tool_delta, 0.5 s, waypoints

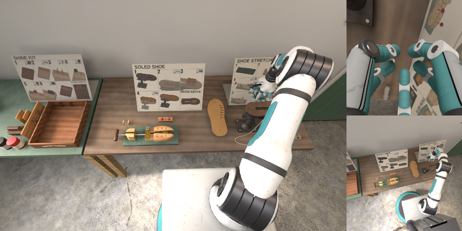R 507 784 630, -1 100 -1, 65 1 76, 29, tips 0 -23 147, 21 -7 147, 13 18 147, -13 18 147, -21 -7 147. Base. Camera 917, 0 84 54, 100 0 0

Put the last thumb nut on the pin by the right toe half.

R441553525499500500501t500500500i500500500m500500500r500500500l500500500
